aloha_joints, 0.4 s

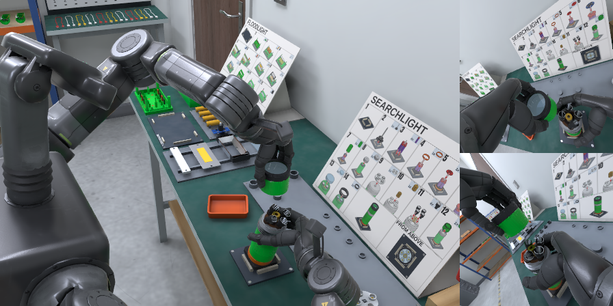R joints 59 51 -56 107 -56 35 -158, 464 -45 912, -40 88 -26, 91 42 0, 73, tips 17 4 124, 22 93 126, 4 91 126, -12 90 121, -27 87 109. L joints 128 12 -93 97 82 -95 98, 496 -18 1016, 0 0 -100, -97 -25 0, 51, tips 17 -13 125, 20 -81 125, 3 -76 125, -12 -72 122, -28 -74 109. Torso joints 180. Base. Camera 33 -610 1533, 44 72 -53, 85 -52 0
[2.241, 0.208, -1.630, 1.695, 1.428, -1.655, 1.703, 0.53, 0.017, -0.013, 0.125, 0.020, -0.081, 0.125, 0.003, -0.076, 0.125, -0.012, -0.072, 0.122, -0.028, -0.074, 0.109, 1.032, 0.897, -0.976, 1.874, -0.974, 0.616, -2.750, 0.76, 0.017, 0.004, 0.124, 0.022, 0.093, 0.126, 0.004, 0.091, 0.126, -0.012, 0.090, 0.121, -0.027, 0.087, 0.109, 0.180, 0.000, 0.000, 0.000]

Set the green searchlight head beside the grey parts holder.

[2.069, 0.425, -1.603, 1.590, 1.347, -1.291, 0.996, 0.36, 0.018, -0.037, 0.121, 0.020, -0.066, 0.123, 0.004, -0.070, 0.124, -0.012, -0.072, 0.122, -0.028, -0.074, 0.109, 1.027, 0.914, -0.939, 1.849, -0.934, 0.663, -2.778, 0.70, 0.015, 0.006, 0.124, 0.021, 0.087, 0.126, 0.004, 0.088, 0.126, -0.012, 0.088, 0.121, -0.027, 0.089, 0.109, 0.180, 0.000, 0.000, 0.000]
